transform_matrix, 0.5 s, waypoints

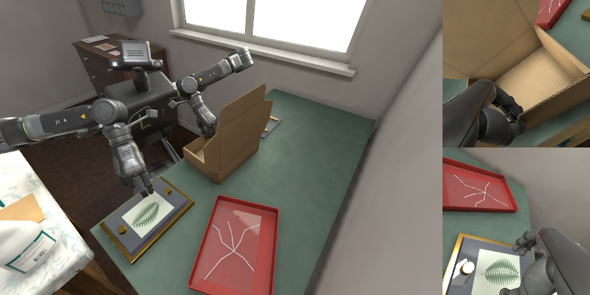R 541 -216 116, 0 0 -100, 98 -21 0, 62, tips 15 8 124, 23 85 125, 6 86 125, -10 40 66, -22 39 59. L 414 113 37, 0 0 -100, -99 -17 0, 0, tips 15 -39 124, 24 -50 126, 6 -52 125, -10 -42 56, -22 -41 51. Base. Camera 978 -277 605, -56 47 -68, 65 76 -1
right matrix: 0.209 0.978 0.001 0.541 0.978 -0.209 -0.002 -0.216 -0.002 0.002 -1.000 0.116; gripper: 0.062; thumb: 0.015 0.008 0.124; index: 0.023 0.085 0.125; middle: 0.006 0.086 0.125; ring: -0.010 0.040 0.066; little: -0.022 0.039 0.059
left matrix: 0.170 -0.985 0.003 0.414 -0.985 -0.170 0.000 0.113 0.001 -0.003 -1.000 0.037; gripper: 0.000; thumb: 0.015 -0.039 0.124; index: 0.024 -0.050 0.126; middle: 0.006 -0.052 0.125; ring: -0.010 -0.042 0.056; little: -0.022 -0.041 0.051
base: 0.000 0.000 0.000

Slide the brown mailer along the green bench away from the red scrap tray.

right matrix: 0.209 0.978 0.002 0.541 0.978 -0.209 -0.001 -0.216 -0.001 0.002 -1.000 0.117; thumb: 0.015 0.009 0.124; middle: 0.006 0.086 0.126; ring: -0.010 0.040 0.065; little: -0.021 0.039 0.059
left matrix: 0.186 -0.983 -0.003 0.399 -0.983 -0.186 0.000 0.107 -0.001 0.003 -1.000 0.037; thumb: 0.016 -0.046 0.122; index: 0.022 -0.047 0.125; middle: 0.006 -0.049 0.124; ring: -0.011 -0.042 0.056; little: -0.021 -0.041 0.051
